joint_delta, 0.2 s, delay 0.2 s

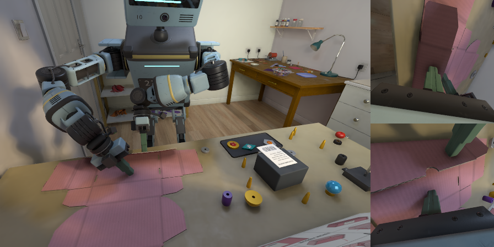R joints 117 32 -100 75 -64 59 26, 604 -121 17, -3 50 -86, -9 86 50, 0. L joints 123 -2 -107 97 -126 83 21, 513 -76 41, 59 4 -81, 81 7 59, 0. Torso joints 331. Base. Camera 1083 19 476, -86 10 -49, 10 99 2

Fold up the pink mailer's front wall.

R494495496493501505497500 L492501494481496486490500 B500500500
